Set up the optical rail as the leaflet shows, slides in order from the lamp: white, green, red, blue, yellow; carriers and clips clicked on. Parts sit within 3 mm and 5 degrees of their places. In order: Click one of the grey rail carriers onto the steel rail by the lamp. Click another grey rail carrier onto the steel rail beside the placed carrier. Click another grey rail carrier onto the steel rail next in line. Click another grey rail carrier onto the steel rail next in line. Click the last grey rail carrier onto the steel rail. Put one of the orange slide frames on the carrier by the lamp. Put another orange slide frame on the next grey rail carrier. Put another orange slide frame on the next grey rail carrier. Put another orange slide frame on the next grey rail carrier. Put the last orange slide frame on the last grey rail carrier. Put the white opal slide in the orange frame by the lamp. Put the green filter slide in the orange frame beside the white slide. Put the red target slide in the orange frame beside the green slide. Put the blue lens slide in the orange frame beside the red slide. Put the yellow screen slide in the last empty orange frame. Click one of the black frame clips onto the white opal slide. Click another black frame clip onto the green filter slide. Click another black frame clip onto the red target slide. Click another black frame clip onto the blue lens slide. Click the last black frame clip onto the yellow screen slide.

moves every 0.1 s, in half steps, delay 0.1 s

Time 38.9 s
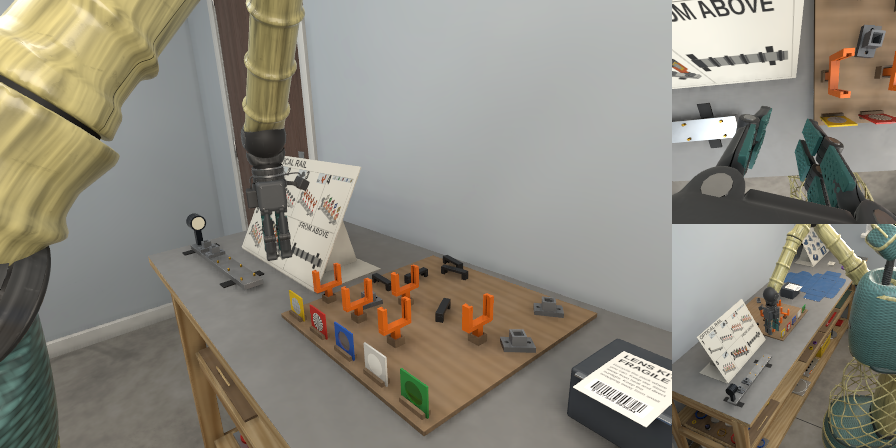C517 R469571454500600501520501402044e496428371

R589500438499514498500e542496432
R593500445499514498500e541502435
R595498453497512499500e539506439
R599500460497512499500e539510443
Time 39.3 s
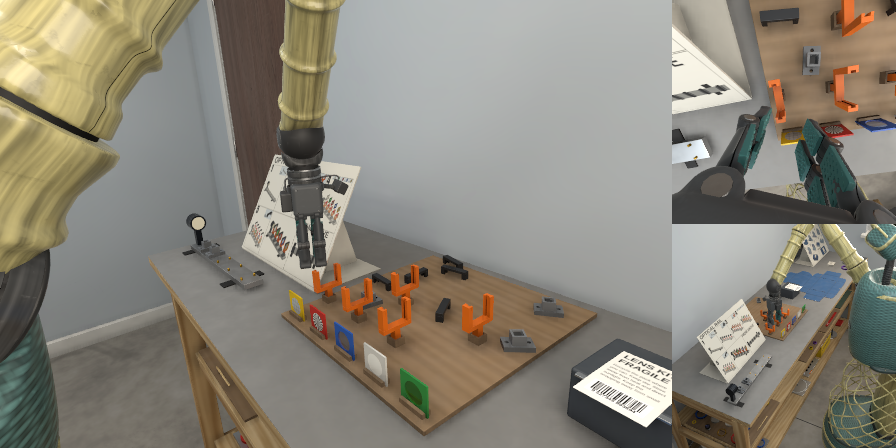C517 R489571441499600501510501400043e505428356

R603500467499514498500e538514449
R605500475499514498500e538518453
R608500480499512498500e536522459
R608500484499512498500e535522464
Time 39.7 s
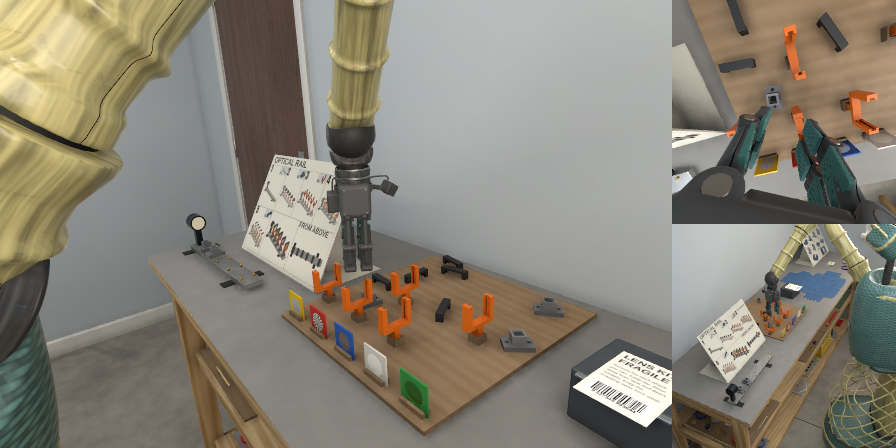C517 R512571434499600501500501400043e515433344

R608500484499514498500e532524468
R608500484499514498500e530524472
R606500484499512498500e529526474
R608500484499512498500e528526477
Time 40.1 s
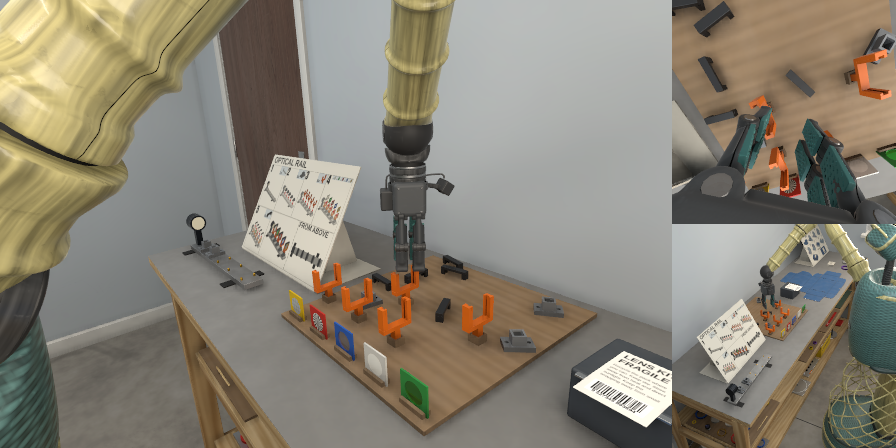C517 R536571430499600500490500401044e522439337

R608500484499512498500e528528480
R608500484501514497500e527530482
R607500483501514497500e526530485
R606502484499512498500e526534492
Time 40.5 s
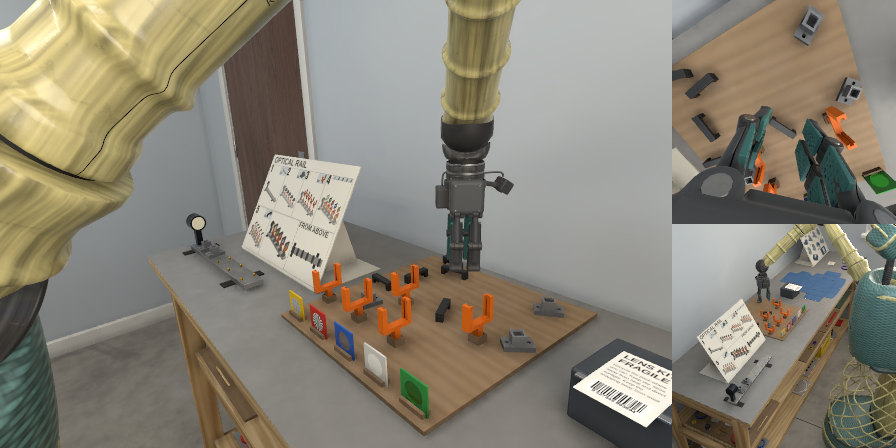C517 R560572426499600501480500402043e529446332

R604510485499512498500e527538499
R600520485499514498500e527542503
R592530487501514497500e526542508
R570538490501512497500e520538514
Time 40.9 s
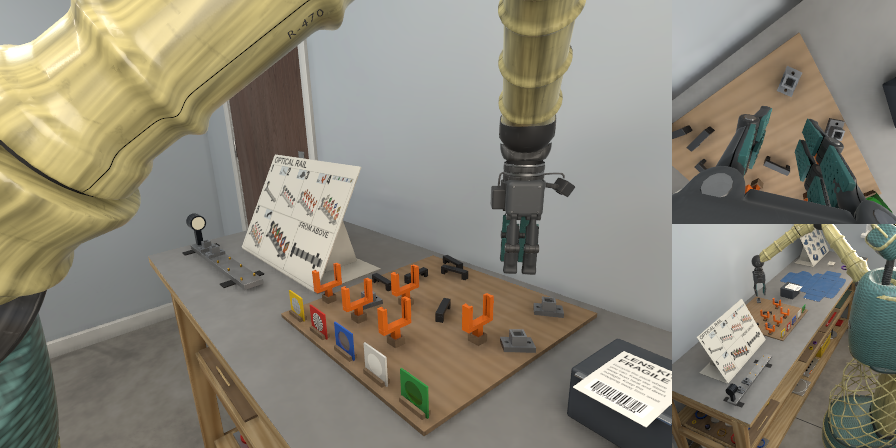C517 R583575422499600500470500405043e535456332

R544540493501512497500e514530517
R521534497499510498500e509520516
R506522499499506498500e506510510
R498510501
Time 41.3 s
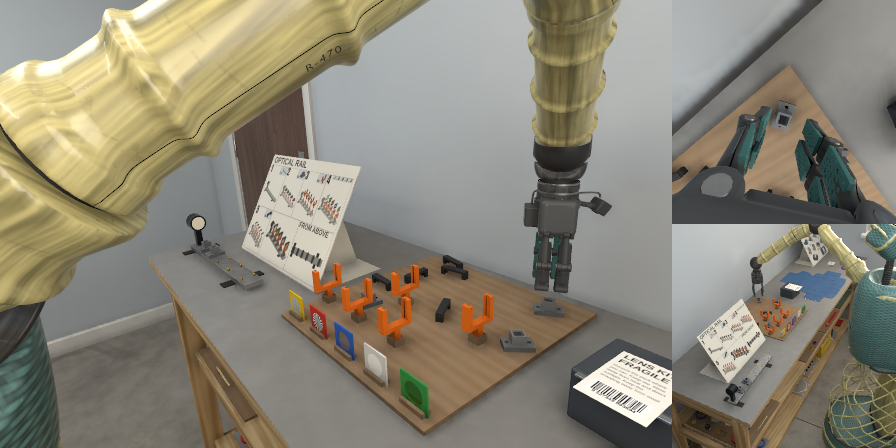C517 R592583420499600500463500407044e538461335

hold
R498500501
hold
hold
hold
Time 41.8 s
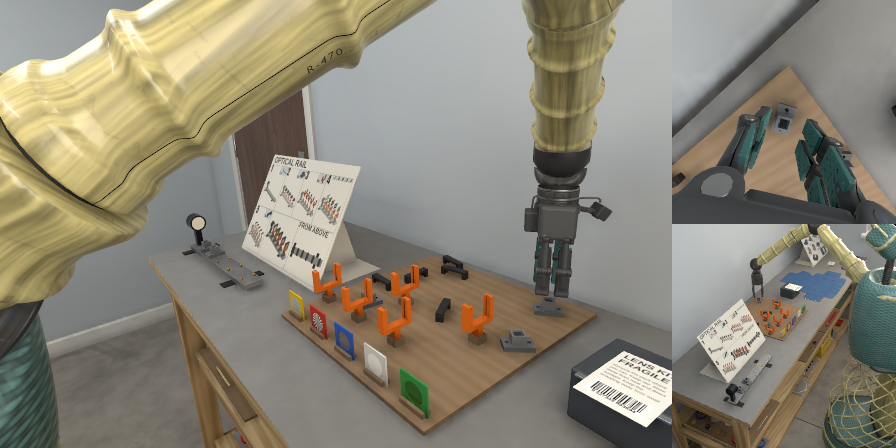C517 R592584421500600500462500407044e538461335

R497498502
R497496502
hold
hold
hold
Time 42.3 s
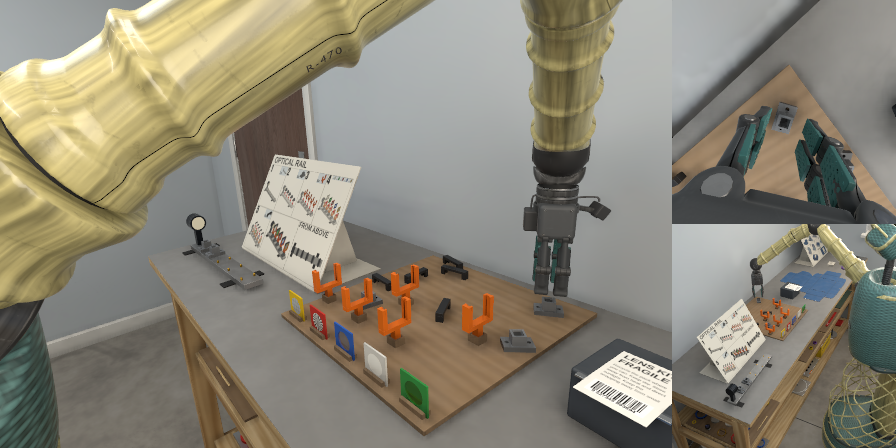C517 R591584421500600500462500407044e538461336

R500512500
R500524500500502500500
R500534500
R498534501
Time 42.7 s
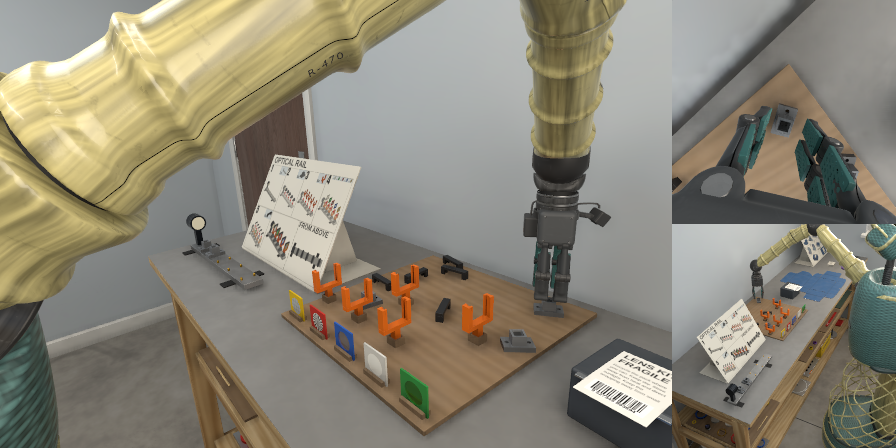C517 R592588421500600500462500408043e539463337

R498528501
R498516501
hold
R497500499
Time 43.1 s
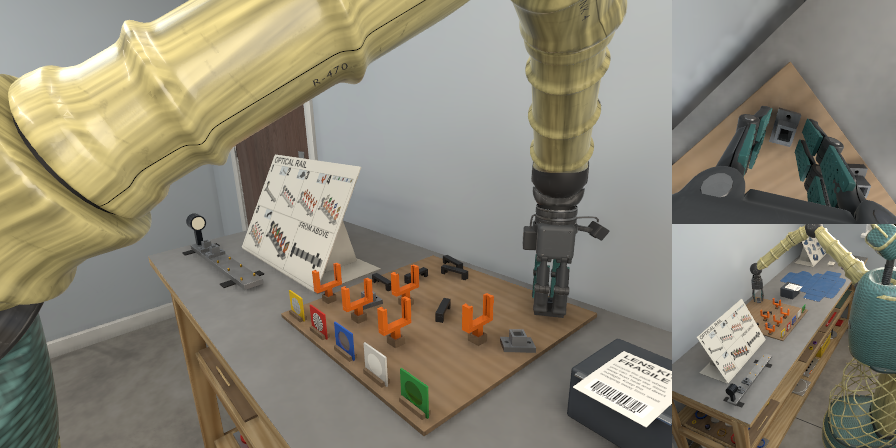C517 R592593421500600500462500408044e539465339

R499500498500500500460
R500500500500500500460
R498498501500500500461
hold
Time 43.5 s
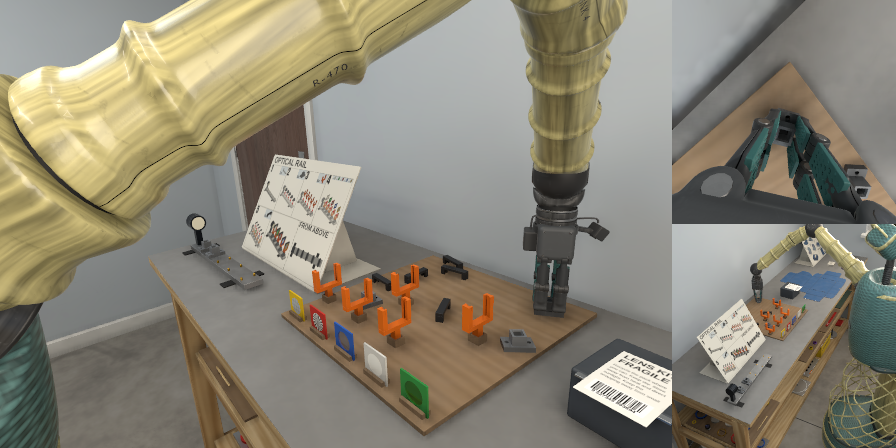C517 R592593421499600500462500408021e539465339

hold
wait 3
R498480501e499494489
R498458501e493482483
R489438501499496498500e486470480
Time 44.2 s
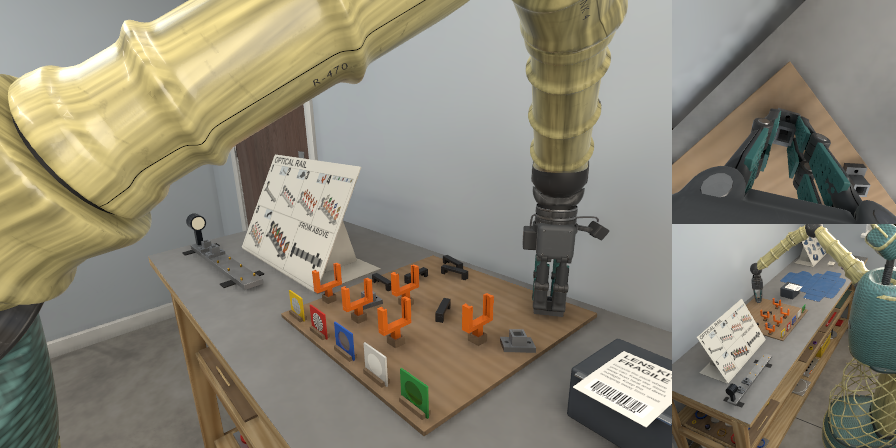C517 R592590421500600500462500408021e539463337

R478424506499492498500
R454420512500488500500
R430426519500486500500
R413444522500488500500e470452492
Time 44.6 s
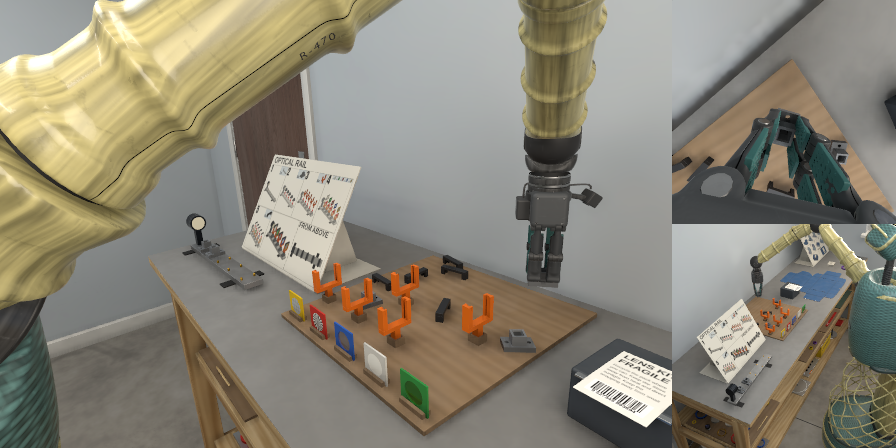C517 R585575423501600501468501405021e533452333

R402460526498486501500e473460497
R396478527499486503500e474464508
R396488527499486503500e472466516
R394494528501486502500e472470520
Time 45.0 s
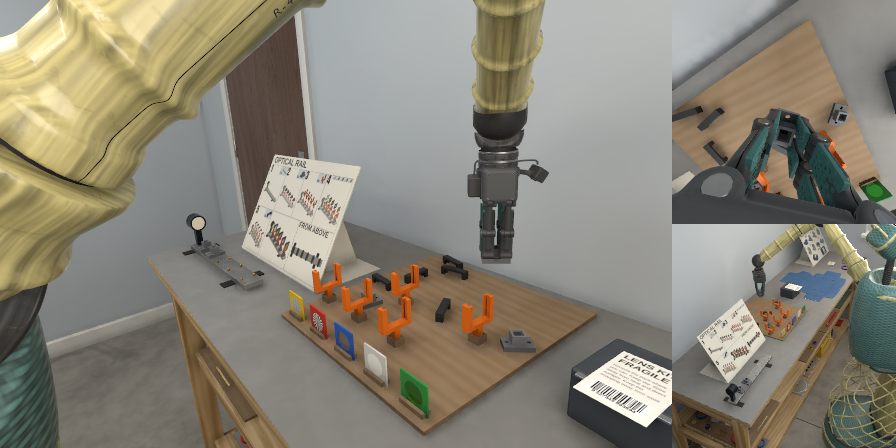C517 R563567428500600500478500402021e526443334

R391496527500486500500e473472522
R393496526500486500500e473474525
R393498526499486503500e472476527
R391498527499488503500e470478533
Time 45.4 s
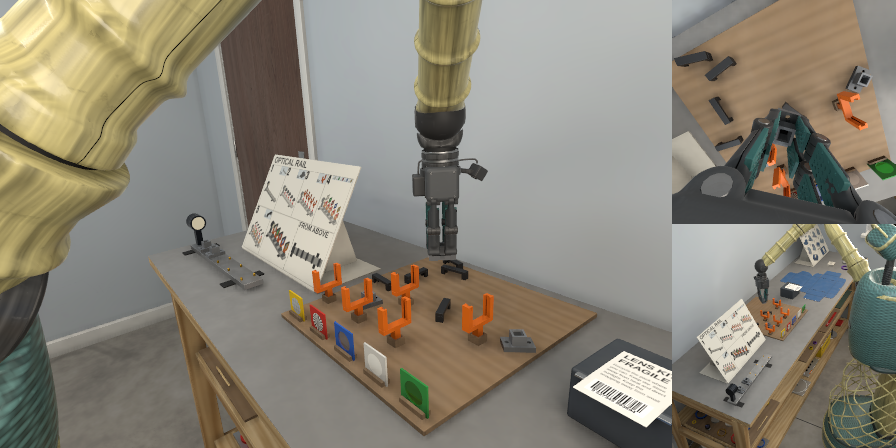C517 R540566434501600500489500401021e519437340

R394496528501488502500e470478533
R393498531501486502500e469478538
R394498533501486502500e469482543
R396498536501486502500e467486547
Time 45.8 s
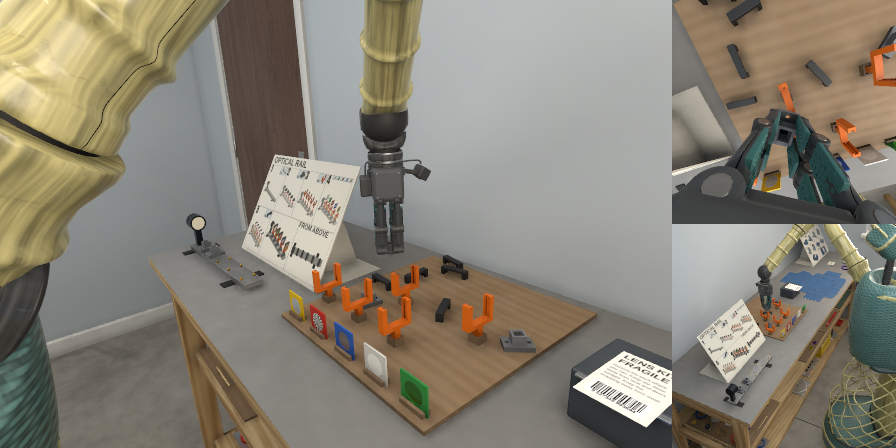C517 R516566440500600500499500400021e512431349

R400498543500486500500e465490552
R402498546500486500500e465494556
R403496553501486502500e463496560
R406496558501486502500e464500562
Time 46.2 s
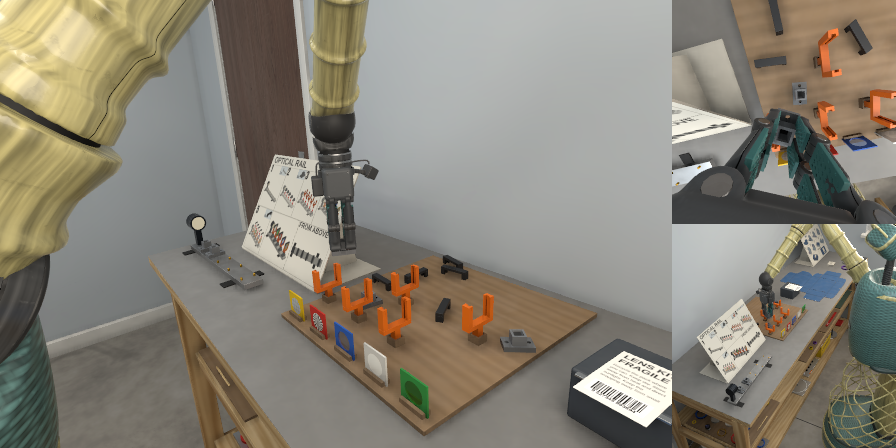C517 R494566450501600500510500400021e503429362

R410498560501486502500e465504564
R415498565501486502500e463508565
R415498569501486502500e461512566
R417498573501488502500e461516566
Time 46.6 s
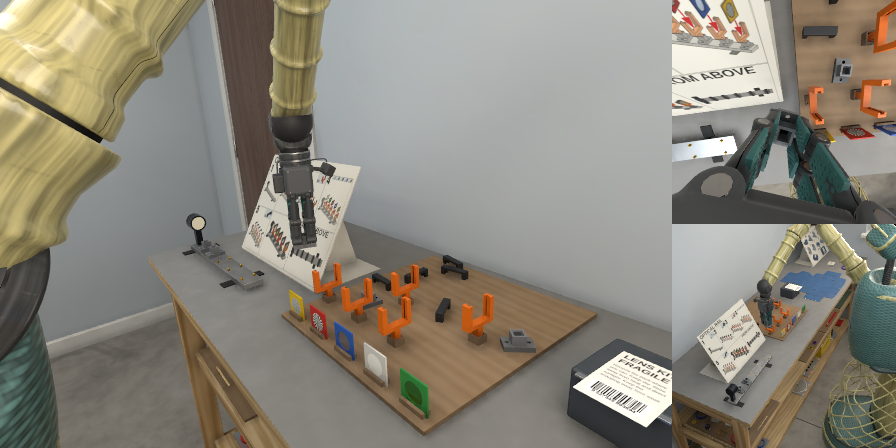C517 R474565464500600500520500402021e494430377

R418498574501488502500e461518566
R421498575501486502500e461520566
R422498574502486499500e460522564
R421498575502486499500e458526560
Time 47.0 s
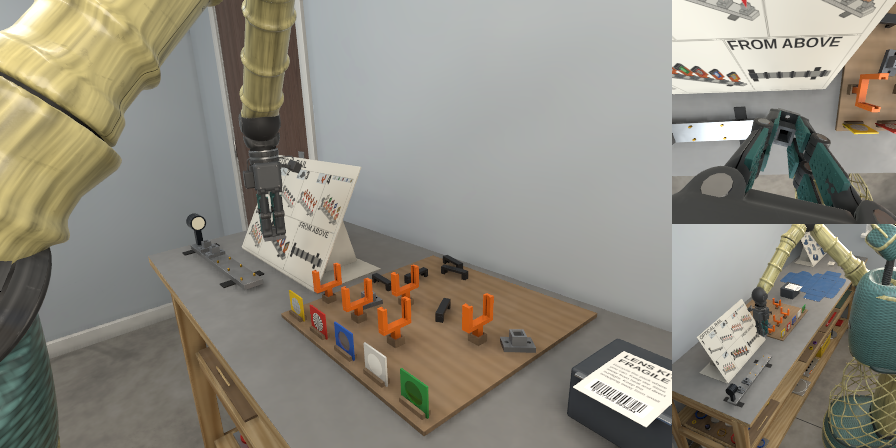C517 R456565480500600499530500405021e485435392

R420498573501486502500e456528560
R420502573501486502500e454530561
R421504572503486501500e452532562
R421514572503486501500e451540563
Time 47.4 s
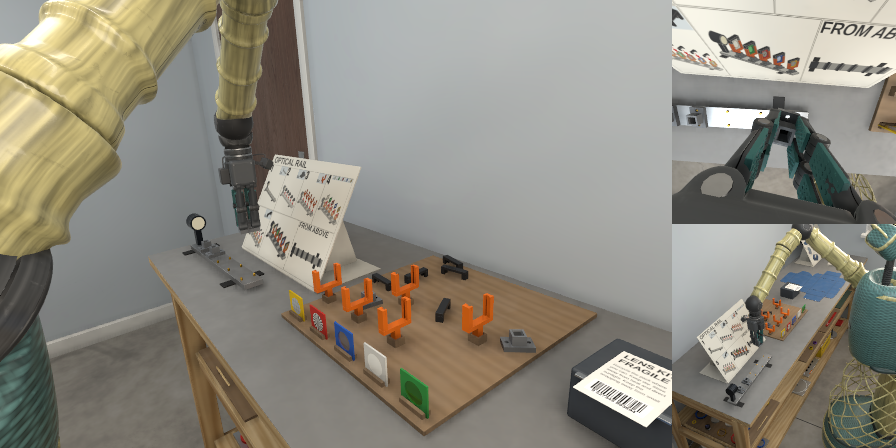C517 R438565497500600499540500409021e474442406

R425524570502488499500e452546564
R434542563502488499500
R446556551501486502500
R465558531501486502500
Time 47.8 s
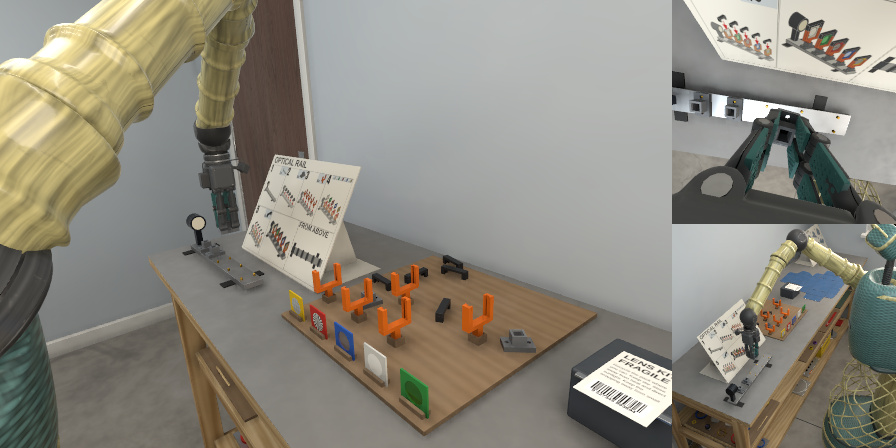C517 R423572511500600499549499413021e464453420

R483552514503486501500
R496538505503490501500
R499522503502494499500
R500512500
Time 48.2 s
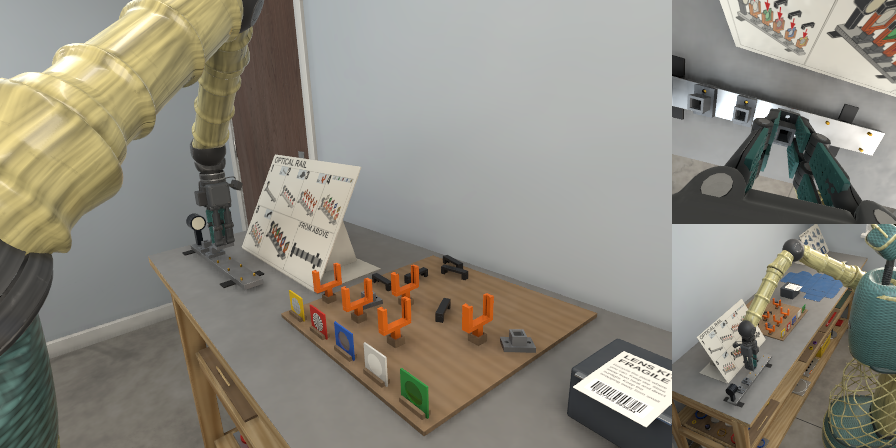C517 R419582515499600500557501418021e463459424

hold
hold
hold
hold
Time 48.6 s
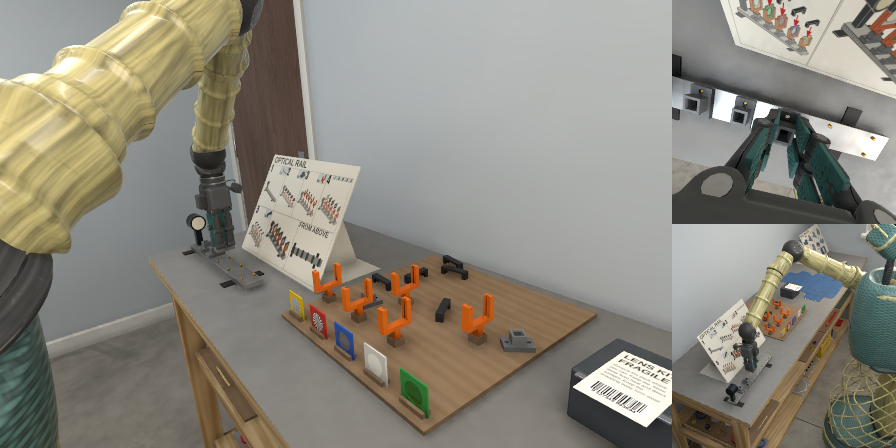C517 R419583515500600500557500418021e462459424

hold
R501502497
Re509506500
hold
hold
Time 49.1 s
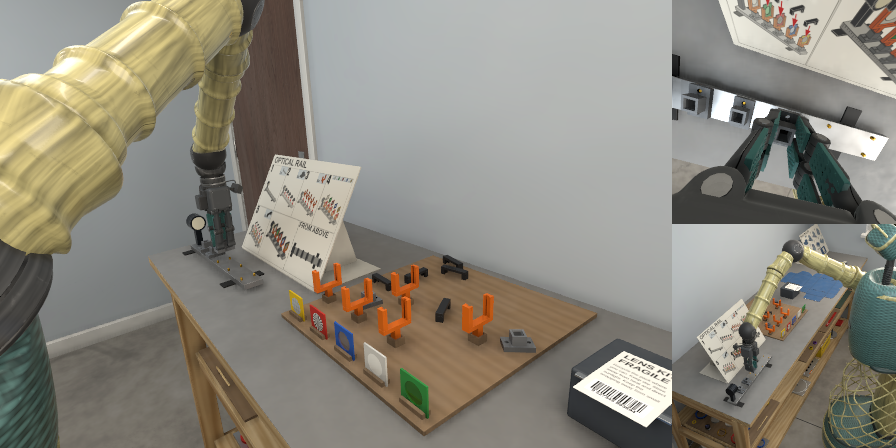C517 R419583514500600500557500418021e463460424

hold
hold
hold
hold
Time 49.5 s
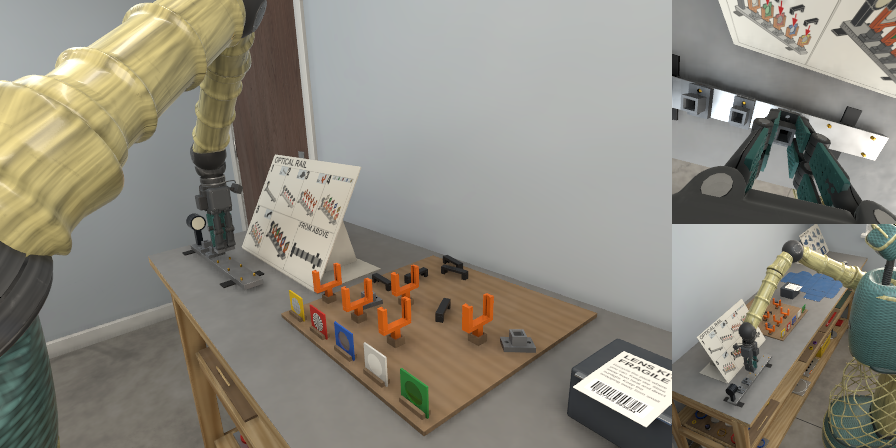C517 R419583514500600500557500418021e463460424

R494510497
R490522494498498501500
R491524496
R497520499
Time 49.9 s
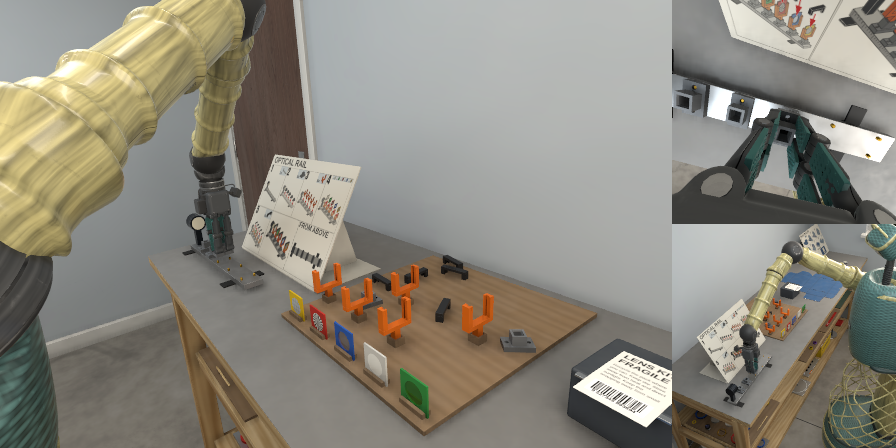C517 R418587514499600499558500419021e463462425

R500516500
R500512500
R500512500
R500514500
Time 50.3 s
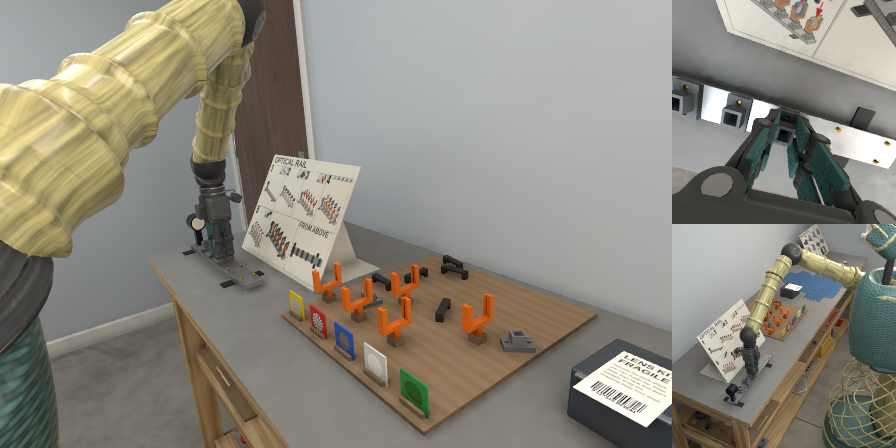C517 R418590514499600500558500419021e462463426

R500520500
R500522500
R500522500
hold
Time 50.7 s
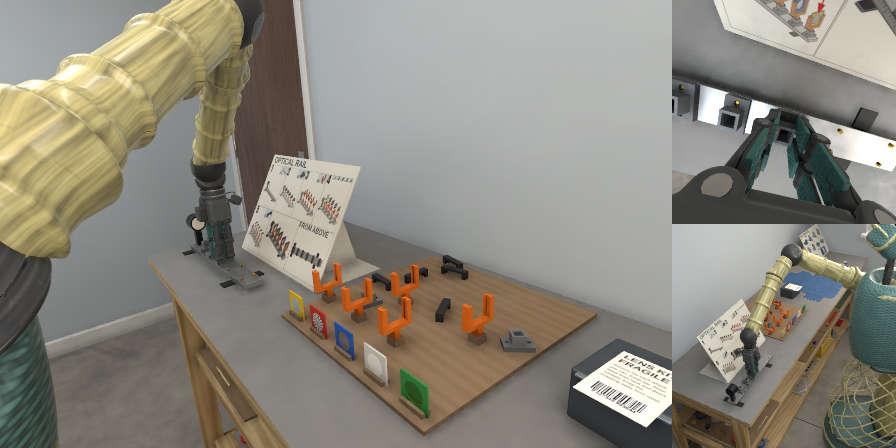C517 R418591514499600500558500419021e462464427

hold
R500508500
R500496500
R500494500
hold
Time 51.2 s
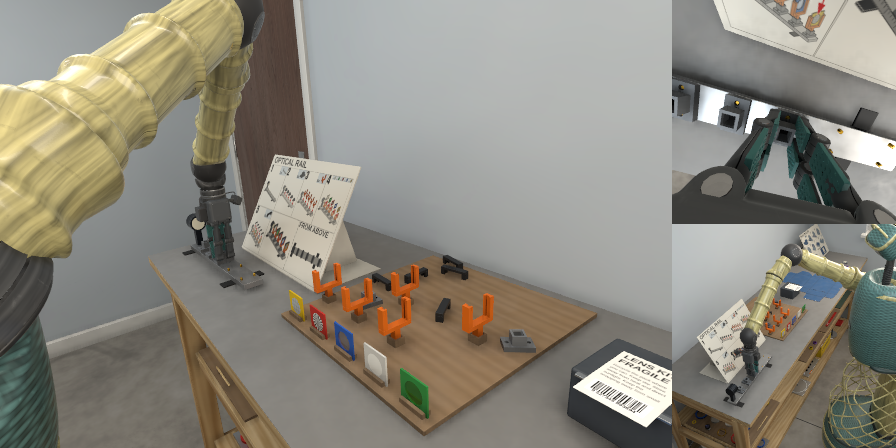C517 R418591514499600500558500419021e462463426

hold
R500498500e507504501
R500500500500500500514
hold
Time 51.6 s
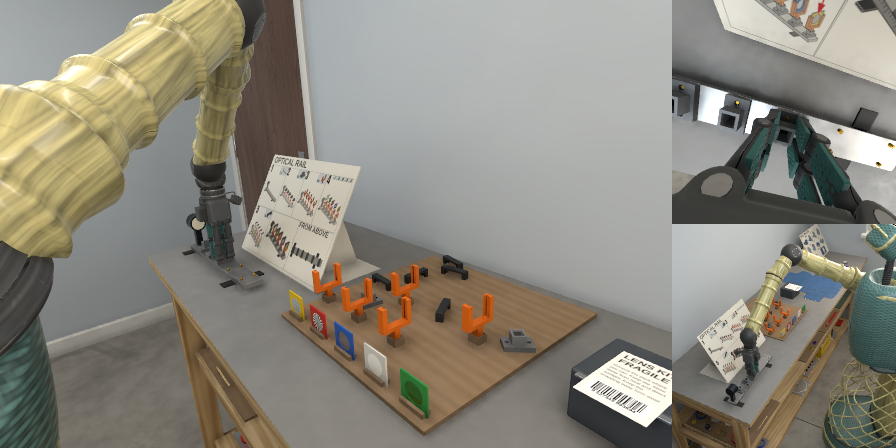C517 R418591514499600500558500419022e462464427

hold
hold
hold
hold
R500482500
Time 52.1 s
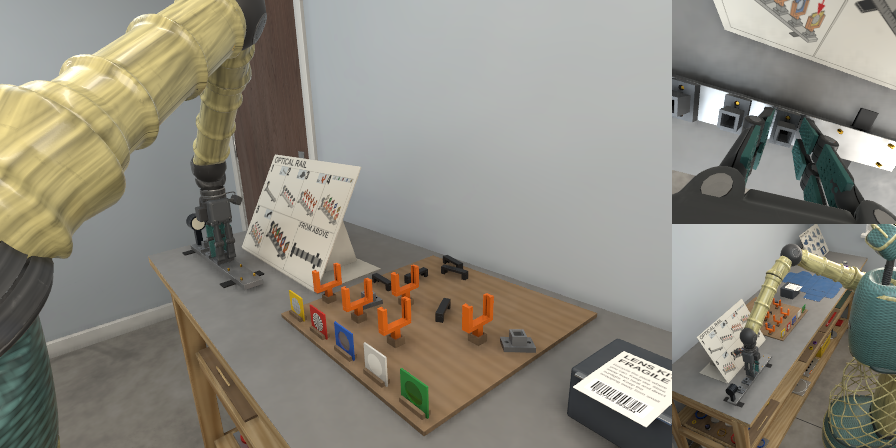C517 R418591514499600500558500419036e462464427

R504462495500500500508
R519454477
R538458458500496500500e539458459
R558462444500494500500e555456448
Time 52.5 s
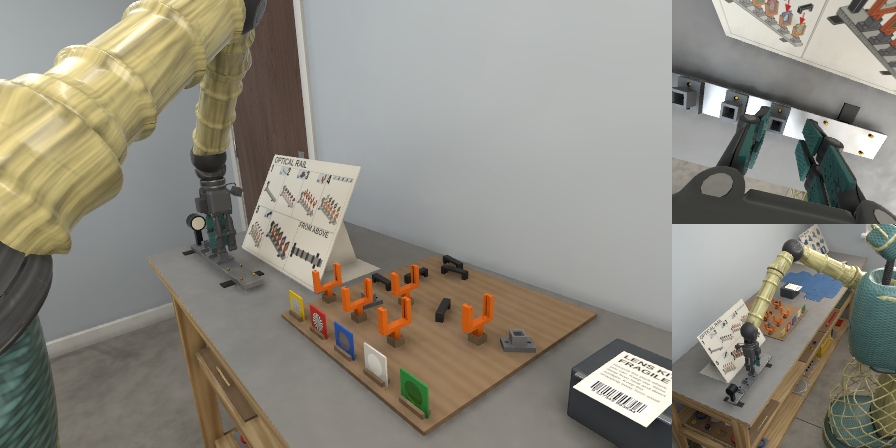C517 R422582509500600500559500419043e467456421

R568470434500494500500e561456442
R571476427498494501500e564458438
R573478426498494501500e562462435
R573482426500494500500e561468433
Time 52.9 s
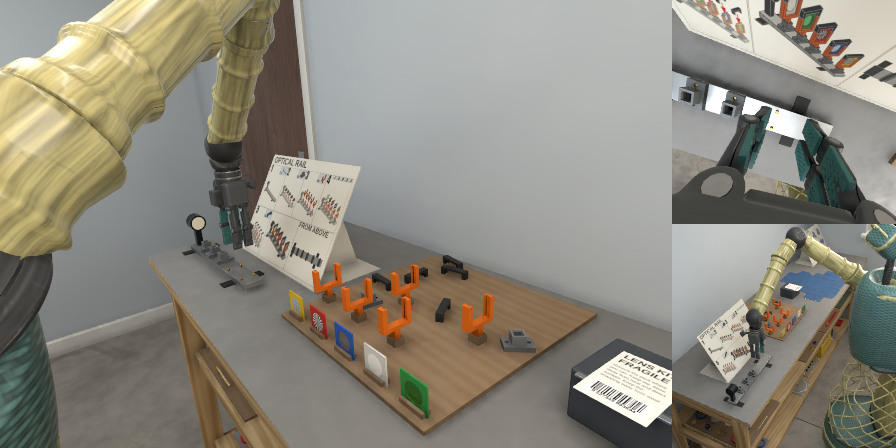C517 R438577494499600500563501422043e480447407

R575482425499494498500e560470431
R575482425497494499500e559472430
R572484424498494501500e558476428
R575484425498494501500e556478424
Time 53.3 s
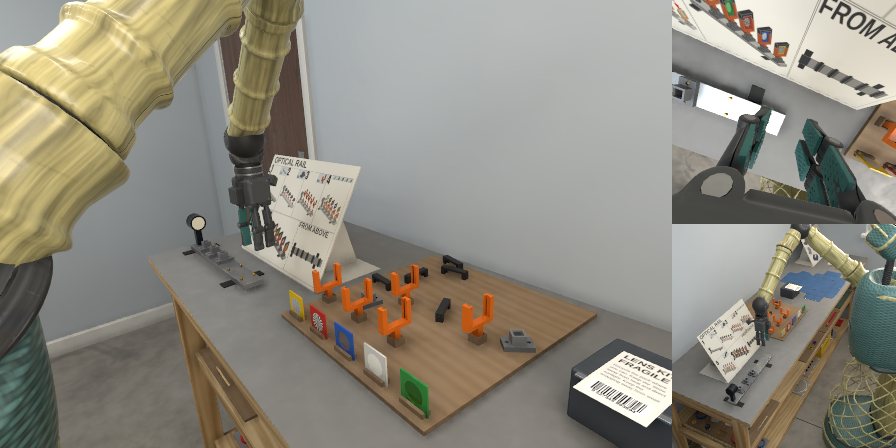C517 R454573477499600501566501425043e493441391

R575482425497494499500e553482424
R576484427499494498500e554486421
R575484430499494498500e550490418
R575484430497494499500e549494417
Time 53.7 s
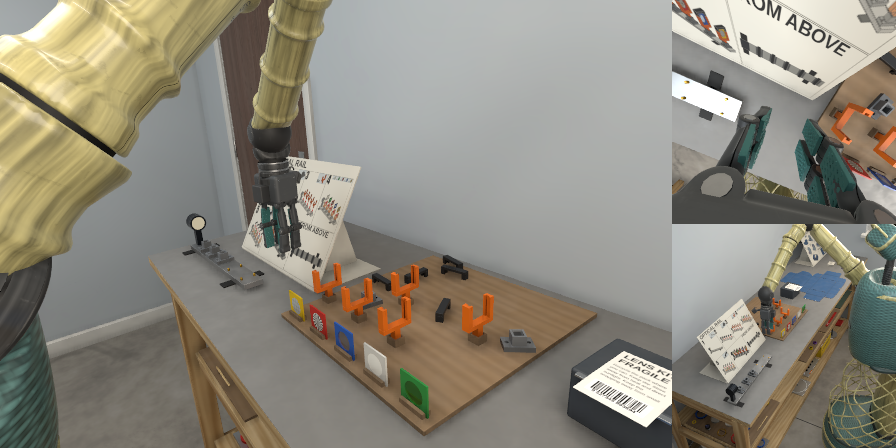C517 R471569461499600501570501428043e505437373

R576482431497494499500e550496414
R580482434499494498500e546500412
R582484437499494498500e544504411
R584484438498494501500e543508409
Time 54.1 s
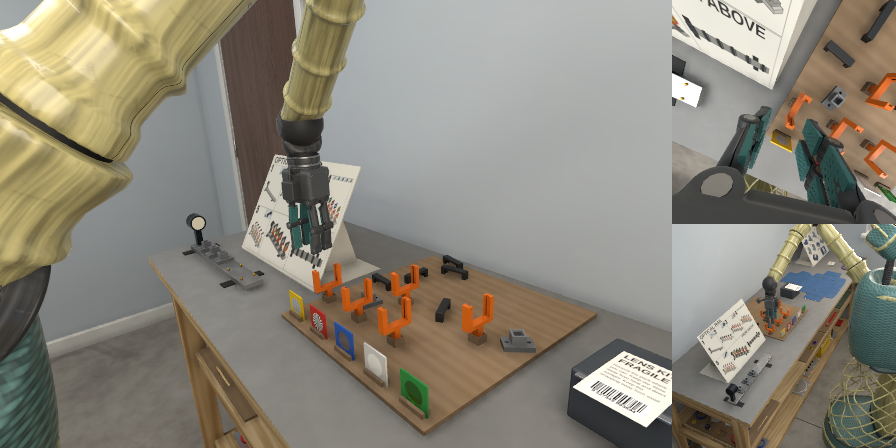C517 R488565446499600500573501432043e516437352

R585482440497494499500e539510411
R586482442499494498500e536516410
R587482443499494498500e535518411
R590484444499494498500e530520416
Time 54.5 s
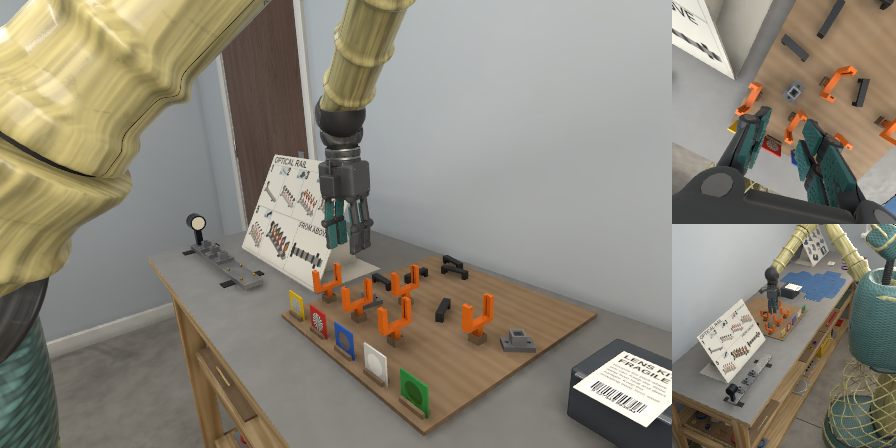C517 R507562433499600501576501435043e525441332

R591484446499494498500e527524418
R590482449499494498500e523526420
R591482450499494498500e519528425
R591484450499494498500e517530428
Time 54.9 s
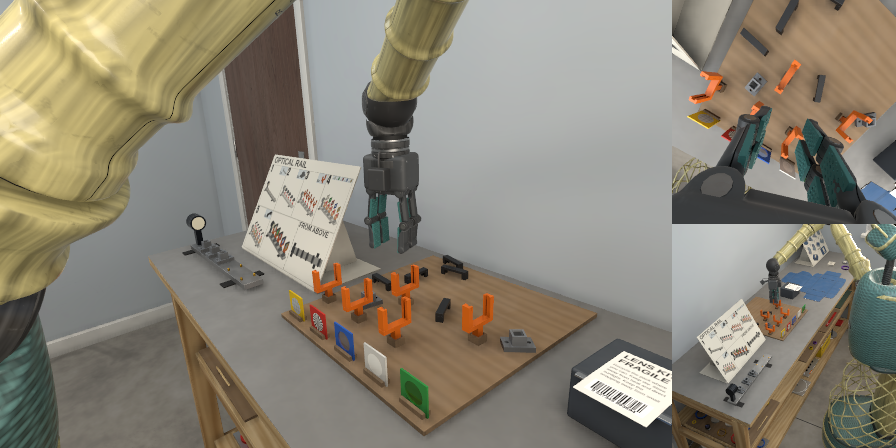C517 R527558421499600501579501439043e531447313

R592484448499494498500e514530432
R592484448499494498500e514530435
R591488450499494498500e513532442
R590502449497494499500e512536449
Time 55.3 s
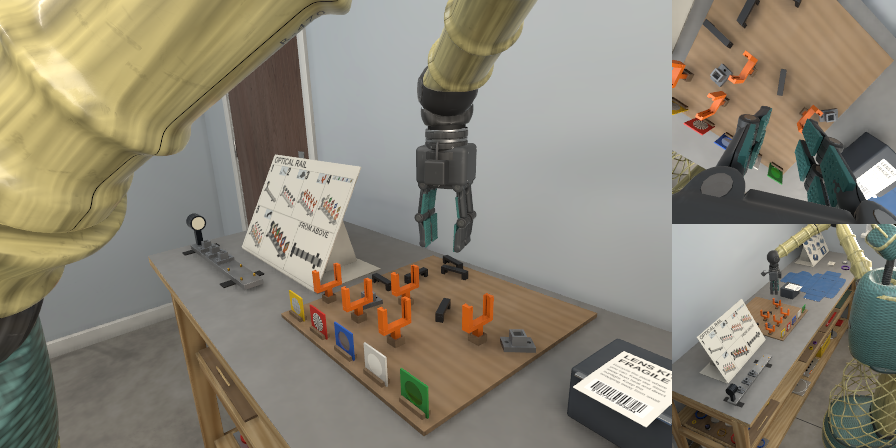C517 R547555409499600501582502443043e534455297

R589518450498494497500e515540457
R583540455498494497500e516542468
R570562460499494498500e519544480
R550578471499494498500e519542494
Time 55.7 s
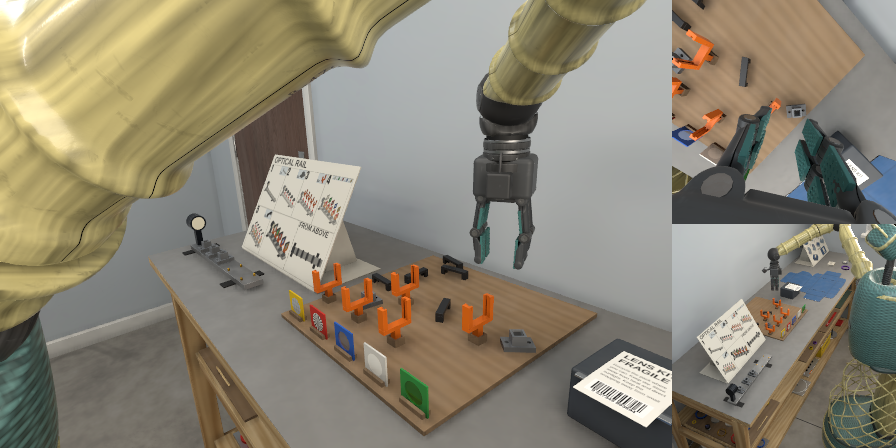C517 R564564399499600501585501447043e538465289

R535584480499494498500e519536505
R517576490499496498500e516528512
R507562496499496498500e512522514
R502542499501496497500
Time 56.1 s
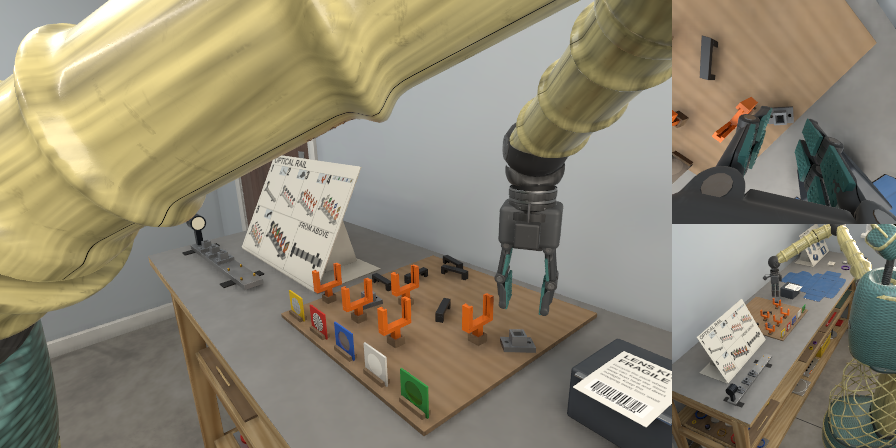C517 R570581396499600500587500451044e542472291

R502524499502496499500
R500510500
hold
hold
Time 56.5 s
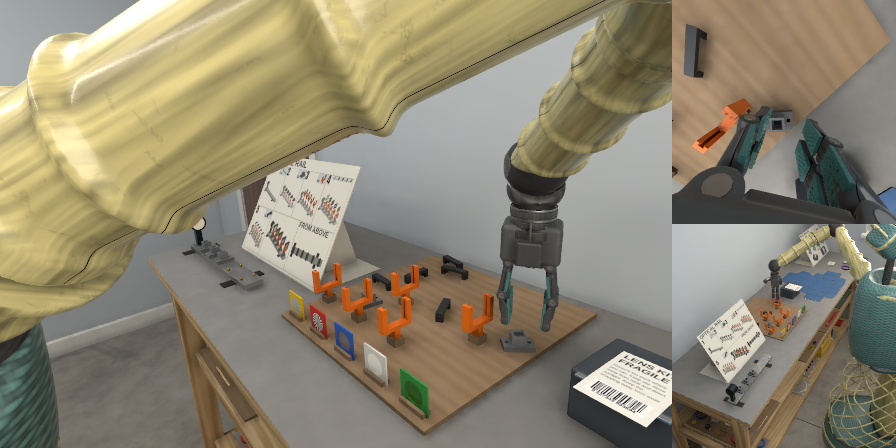C517 R570584396500600500588501452044e543473291

hold
hold
hold
R498498501
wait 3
R498488501500510500500
R498478501499522498500
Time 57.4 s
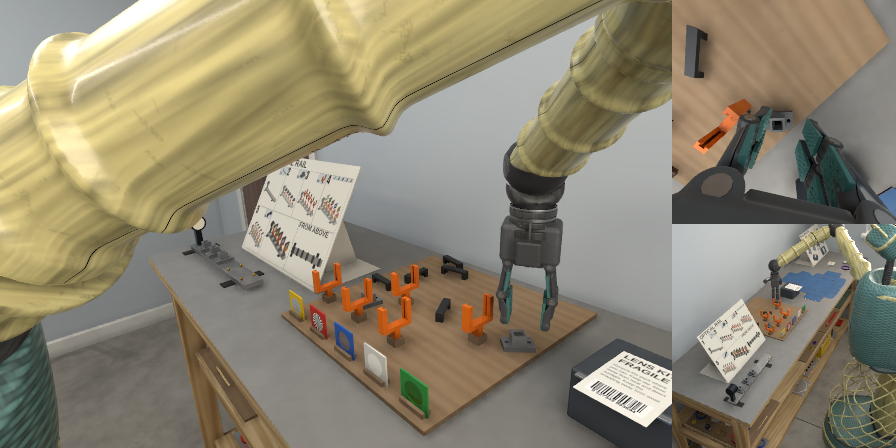C517 R570583396500600500586501450043e542473291

R498466501499530498500
R498458501500534500500e490478494
R498448501500534500500e488478491
R497444499498534501500e485472495
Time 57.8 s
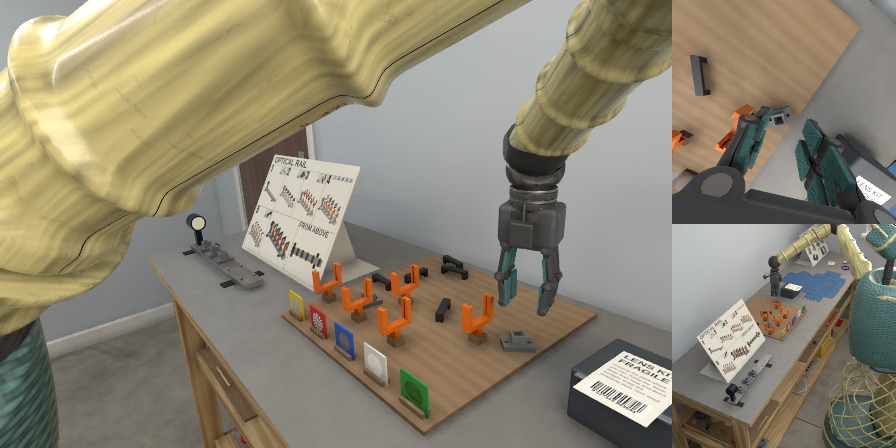C517 R570574396500600501571500430044e540467290

R498442501498536501500e484468496
R497446502500536500500e483468498
R496454500499534498500e482470501
R494470501498534501500e486474503
